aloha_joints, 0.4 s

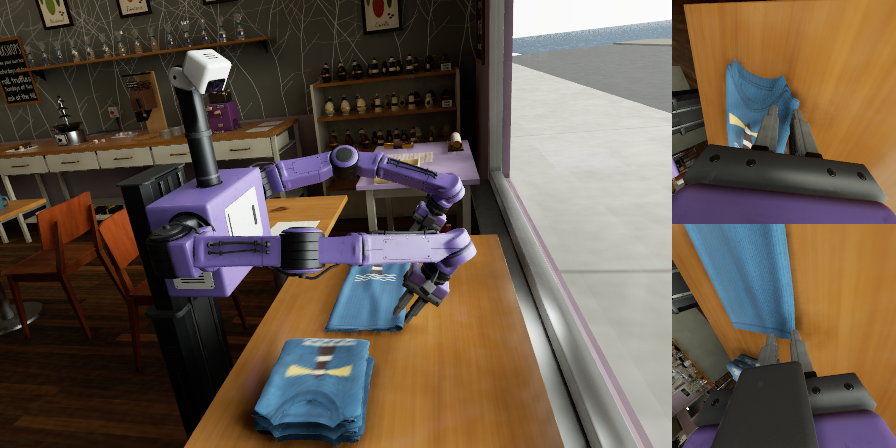R joints 92 5 66 36 1 -140 -6, 542 -113 844, -58 0 -81, 81 0 -58, 20. L joints 100 25 46 44 3 -135 -31, 543 320 844, -58 0 -81, 81 0 -58, 20. Torso joints 664. Base. Camera 643 -1049 1444, -23 91 -35, 97 20 -11
[1.748, 0.430, 0.794, 0.766, 0.049, -2.349, -0.536, 0.21, 1.599, 0.092, 1.159, 0.635, 0.025, -2.450, -0.108, 0.22, 0.664, 0.000, 0.000, 0.000]

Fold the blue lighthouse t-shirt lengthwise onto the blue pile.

[1.821, 0.515, 0.885, 0.897, -0.134, -2.219, -0.552, 0.21, 1.660, 0.176, 1.237, 0.792, -0.169, -2.305, -0.139, 0.22, 0.665, 0.000, 0.000, 0.000]
